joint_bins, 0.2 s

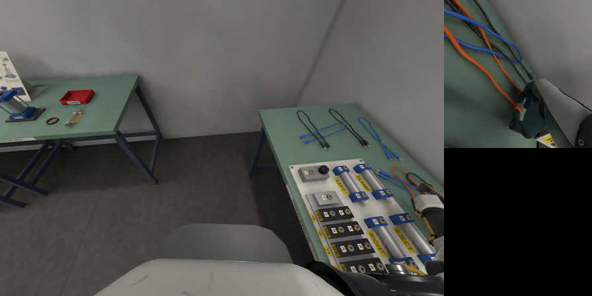R joints 0 59 46 19 -66 61, 166 -815 6, -39 -2 -92, 2 -100 2, 7, tips 17 31 107, 18 63 108, 6 43 74, -10 40 66, -21 39 60. Torso joints 409. Base. Head 2 52. Camera 68 -1 645, 61 2 -79, 3 -100 0

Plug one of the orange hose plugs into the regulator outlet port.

132 126 123 126 130 126 9 128 128 128 129 125 127 128 128 128 128 128 128 128 128 128 128 128 128 128 128 128
